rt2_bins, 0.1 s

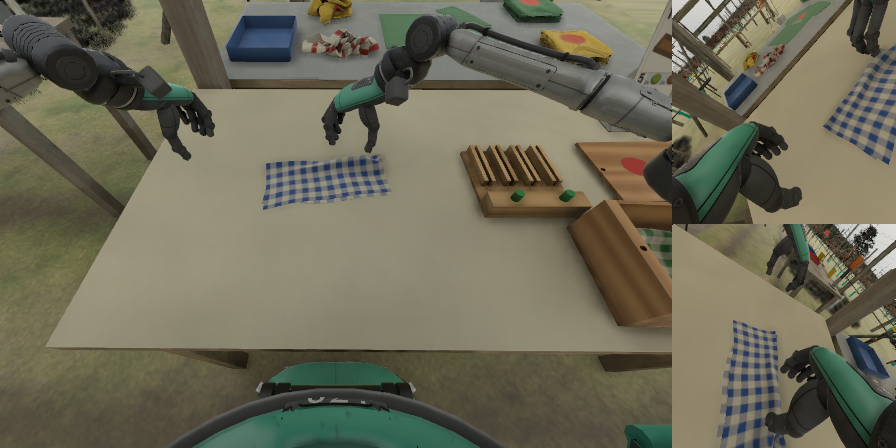R 567 -30 105, 1 -1 -100, 37 93 0, 60, tips 15 9 124, 21 85 125, 4 85 125, -13 85 122, -28 88 110. L 547 272 123, 0 0 -100, -96 28 0, 56, tips 15 -11 124, 21 -82 125, 4 -82 125, -13 -83 122, -28 -85 109. Base. Head 0 49. Camera 135 0 453, 55 0 -83, 0 -100 0

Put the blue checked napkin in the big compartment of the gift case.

0 127 134 127 128 128 141 89 128 128 128 128 128 128 128 128 128 128 128 128 128 128 128 126 130 129 128 128 127 105 128 128 128 128 128 128 128 128 128 128 128 128 128 128 128 128 128 128 128 128
